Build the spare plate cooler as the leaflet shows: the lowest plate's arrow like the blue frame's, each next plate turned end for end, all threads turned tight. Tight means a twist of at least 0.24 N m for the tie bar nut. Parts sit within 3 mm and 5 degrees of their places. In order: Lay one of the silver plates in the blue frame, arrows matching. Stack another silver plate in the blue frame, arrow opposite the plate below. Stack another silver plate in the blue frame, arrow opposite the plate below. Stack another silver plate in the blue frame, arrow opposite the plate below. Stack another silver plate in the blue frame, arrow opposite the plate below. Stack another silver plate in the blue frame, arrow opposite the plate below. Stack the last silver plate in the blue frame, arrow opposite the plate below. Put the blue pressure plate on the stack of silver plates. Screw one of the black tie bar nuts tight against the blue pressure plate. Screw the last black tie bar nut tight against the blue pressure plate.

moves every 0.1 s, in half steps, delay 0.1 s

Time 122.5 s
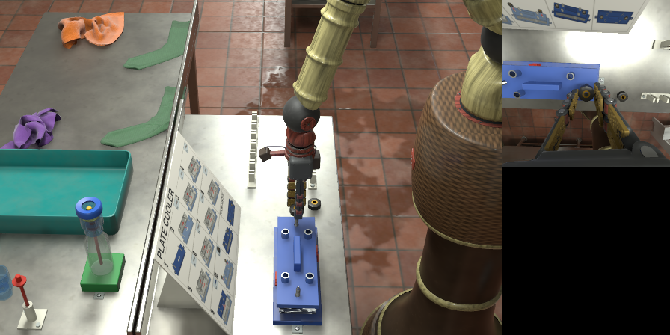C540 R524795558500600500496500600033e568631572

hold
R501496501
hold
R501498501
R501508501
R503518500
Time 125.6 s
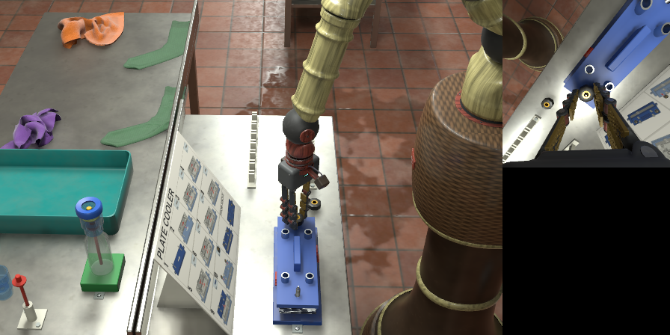C540 R524804558500600500411500453033e564638571

R503500503500630500500
R503500503499630501500
R503500503500628500511
R503500503500628500500
R503500503501620501500
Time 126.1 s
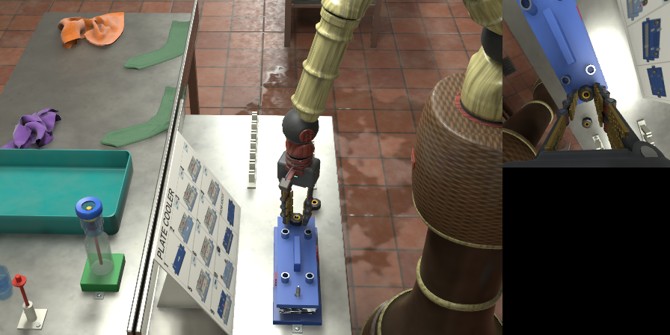C540 R524804558500600500419500558033e564638571

R503500503500580500500
R503498500500534500500
hold
hold
hold
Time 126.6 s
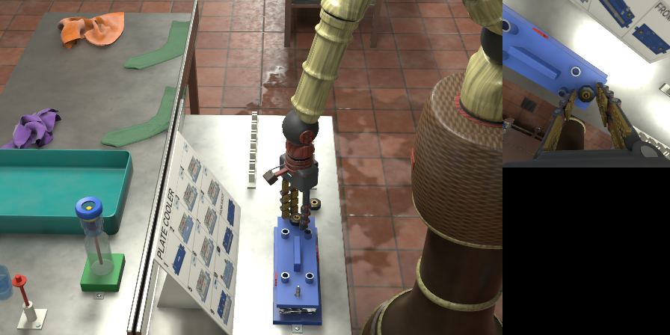C540 R524805558500600500444500583044e564639571

hold
hold
R501478501500480500500
R500464500500456500500
R500468500499420501500
R506486503500392500500
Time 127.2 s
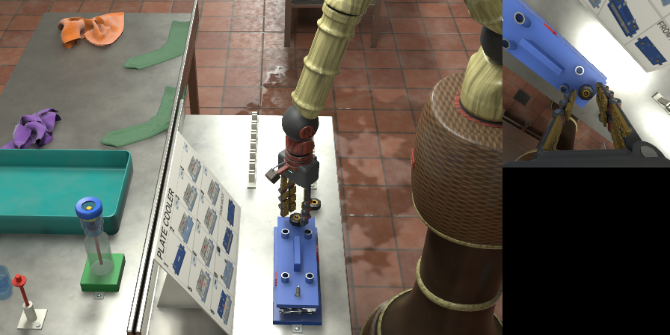C540 R524800558499600500423499564044e567635572

R506498503500374500500
R501498501500370500500
R501498501500370500500
R503496503500372500500
R503496503501370499500
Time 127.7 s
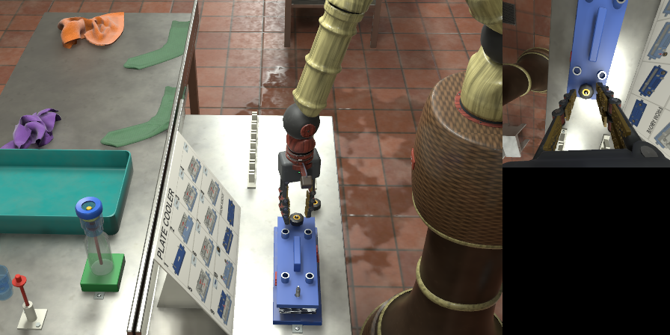C540 R524800558499600500408499460044e567635572

R503496503500370500500
R501496501500370500500
R500496503500372500500
R500496503500370500500
R501496501500370500500
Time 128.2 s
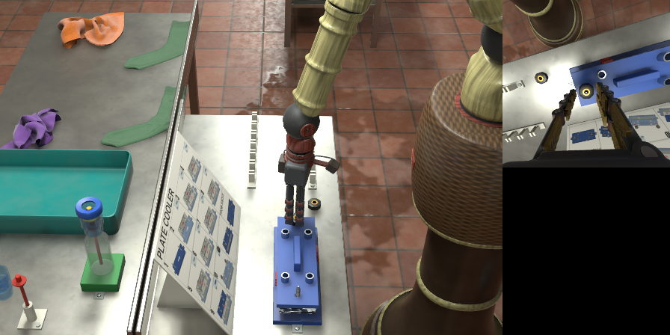C540 R524800558500600500496500400044e567636572

R501496501500370500500
R501496501500370500500
R501498501500370500500
R501498501500372500500
R501496501500372500500
